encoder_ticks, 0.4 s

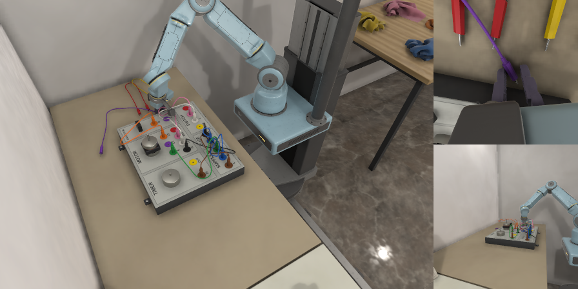R joints 48 44 48 111 -74 55 86, 536 -146 16, 8 -15 -99, -90 -43 0, 23. Torso joints 428. Base. Camera 796 850 918, -32 -59 -74, -87 49 -2
2591,2552,2593,3312,1207,2668,3023,23,428,0,0,2048

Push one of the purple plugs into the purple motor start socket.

2602,2524,2611,3306,1240,2692,2985,23,428,0,0,2048
